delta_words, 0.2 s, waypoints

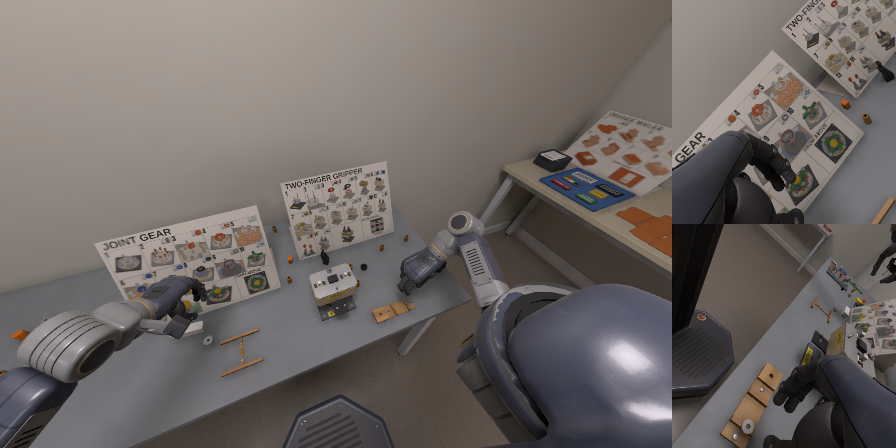R 236 627 337, -2 100 0, -91 -2 -42, 30, tips 15 24 125, 23 69 125, 6 70 125, -10 40 66, -21 39 60. L -327 510 227, 0 99 12, 2 12 -99, 25, tips 15 -27 125, 24 -67 126, 6 -67 126, -10 -41 66, -22 -39 60. Base. Head -20 46. Camera 726, 0 72 70, 100 0 0

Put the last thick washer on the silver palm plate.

R left 4 down 29 near 7 ccw 9 tipright 1 open 1t500499500i500500500m500500500r500500500l500500499 L left 45 up 7 near 22 ccw 6 open 1t499500500m500500500r500500500l500500500 B500500500
